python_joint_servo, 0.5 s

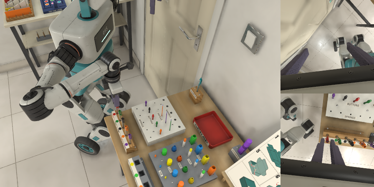R joints 134 69 -115 135 -68 91 22, 300 -265 112, 0 0 -100, 66 -75 0, 19. L joints -8 125 43 110 -45 103 -139, 316 307 285, 0 0 -100, 0 -100 0, 128. Torso joints 272. Base. Camera 618 -839 988, -20 59 -78, 95 33 0
right.servo_j([2.344, 1.202, -2.015, 2.359, -1.184, 1.592, 0.383])
right.gripper.move(0.019)
left.servo_j([-0.134, 2.186, 0.743, 1.914, -0.783, 1.804, -2.420])
left.gripper.move(0.128)
torso.move(0.272)
base.move(0.000, 0.000, 0.000)

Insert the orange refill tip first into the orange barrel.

right.servo_j([2.278, 0.963, -2.010, 2.071, -1.158, 1.534, 0.295])
left.servo_j([-0.133, 2.188, 0.745, 1.910, -0.781, 1.806, -2.421])
torso.move(0.270)
